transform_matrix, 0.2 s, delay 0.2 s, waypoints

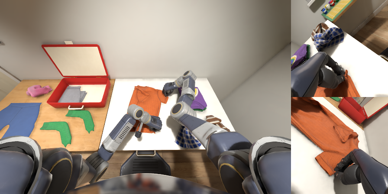R 590 -177 776, 0 0 -100, 15 99 0, 0, tips 15 40 124, 22 52 126, 5 51 125, -13 47 122, -28 49 109. L 304 -60 776, 0 0 -100, 12 99 0, 0, tips 15 -39 124, 21 -50 126, 8 -49 126, -13 -47 121, -28 -49 109. Base. Head 0 54. Camera 105 0 1430, 58 0 -81, 0 -100 0
right matrix: -0.988 0.154 0.000 0.590 0.154 0.988 -0.002 -0.177 0.000 -0.002 -1.000 0.776; gripper: 0.000; thumb: 0.015 0.040 0.124; index: 0.022 0.052 0.126; middle: 0.005 0.051 0.125; ring: -0.013 0.047 0.122; little: -0.028 0.049 0.109
left matrix: -0.993 0.119 0.001 0.304 0.119 0.993 0.000 -0.060 -0.001 0.000 -1.000 0.776; gripper: 0.000; thumb: 0.015 -0.039 0.124; index: 0.021 -0.050 0.126; middle: 0.008 -0.049 0.126; ring: -0.013 -0.047 0.121; little: -0.028 -0.049 0.109
base: 0.000 0.000 0.000
head: 0.001 0.950

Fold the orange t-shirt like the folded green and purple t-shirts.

right matrix: -0.988 0.154 0.001 0.590 0.154 0.988 0.000 -0.176 -0.001 0.000 -1.000 0.776; gripper: 0.001; thumb: 0.020 0.079 0.103; index: 0.018 0.030 0.115; middle: 0.005 0.042 0.120
left matrix: -0.993 0.118 -0.001 0.303 0.118 0.993 -0.002 -0.060 0.001 -0.002 -1.000 0.775; thumb: 0.021 -0.077 0.104; index: 0.018 -0.027 0.114; middle: 0.005 -0.038 0.120
base: -0.001 0.000 0.000
head: 0.003 0.950
